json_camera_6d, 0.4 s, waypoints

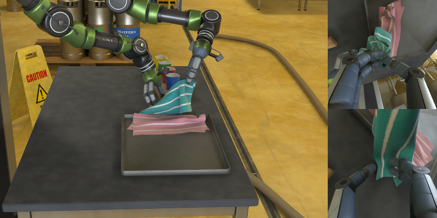R -20 -13 1787, 21 94 -26, -60 -9 -80, 25, tips 0 -22 145, 12 20 146, -12 21 146. L 89 -102 1687, -37 93 8, -1 8 -100, 0, tips 0 8 142, 12 -7 144, -12 -5 145. Base. Camera 729, 2 -92 -40
{"right": {"position": [-0.020, -0.013, 1.787], "rotation": [0.773, -0.326, -0.545, -0.598, -0.088, -0.796], "gripper": 0.025, "thumb": [0.000, -0.022, 0.145], "index": [0.012, 0.020, 0.146], "middle": [-0.012, 0.021, 0.146]}, "left": {"position": [0.089, -0.102, 1.687], "rotation": [0.930, 0.367, 0.019, -0.010, 0.079, -0.997], "gripper": 0.000, "thumb": [0.000, 0.008, 0.142], "index": [0.012, -0.007, 0.144], "middle": [-0.012, -0.005, 0.145]}, "base": [0.000, 0.000, 0.000]}

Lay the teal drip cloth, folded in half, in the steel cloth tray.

{"right": {"position": [-0.021, -0.013, 1.784], "rotation": [0.773, -0.326, -0.544, -0.598, -0.089, -0.797], "gripper": 0.028, "thumb": [0.000, -0.023, 0.145], "index": [0.012, 0.022, 0.146], "middle": [-0.012, 0.022, 0.147]}, "left": {"position": [0.089, -0.102, 1.687], "rotation": [0.930, 0.367, 0.019, -0.010, 0.078, -0.997], "gripper": 0.000, "thumb": [0.000, -0.005, 0.136], "index": [0.012, 0.003, 0.139], "middle": [-0.012, 0.008, 0.138]}, "base": [0.000, 0.000, 0.000]}
